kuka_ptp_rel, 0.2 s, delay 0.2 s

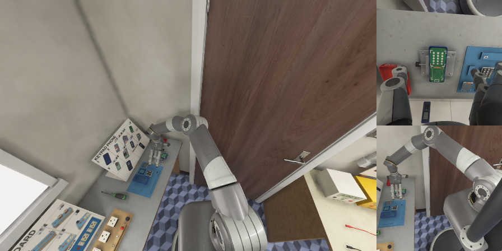R joints -12 76 37 69 -63 59 -121, 621 363 74, -1 1 -100, -95 30 1, 152, tips 0 -91 177, 30 124 157, 0 90 178, -30 124 157. Torso joints 908. Base. Camera 21 153 1000, 70 -3 -71, -5 -100 0

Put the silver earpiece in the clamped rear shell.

PTP_REL {A1 -0.01, A2 -0.72, A3 -0.09, A4 2.09, A5 -0.18, A6 -1.12, A7 1.11}
GRIP(136.5)
SET_thumb({thumb_x 0.0, thumb_y 7.7, thumb_z -0.3})
SET_middle({middle_x 0.0, middle_y -8.9, middle_z 0.2})
